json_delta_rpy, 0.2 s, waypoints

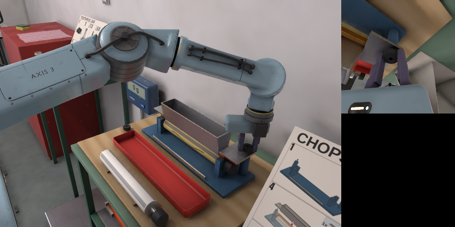R 731 -180 117, 0 0 -100, 74 -68 0, 25. Base. Camera 213 -495 533, 53 69 -49, 79 -61 1

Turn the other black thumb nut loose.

{"arm": {"position": {"x": 2.8, "y": 5.6, "z": 0.0}, "rotation": {"roll": 0.0, "pitch": 0.0, "yaw": 27.5}, "grip": 0.00}}
